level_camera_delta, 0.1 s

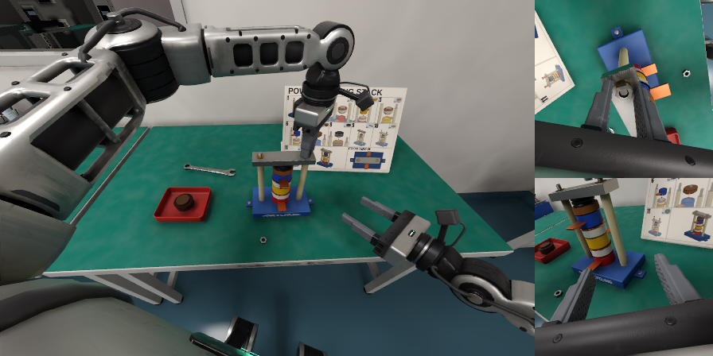R 214 359 241, -60 17 78, 79 0 61, 68. L 101 269 360, 0 100 0, -54 0 -84, 25. Base. Head 17 46. Camera 489, 0 72 70, 100 0 0

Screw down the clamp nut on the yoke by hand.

R500500500 L500500500500500500475 B500500500 E499499
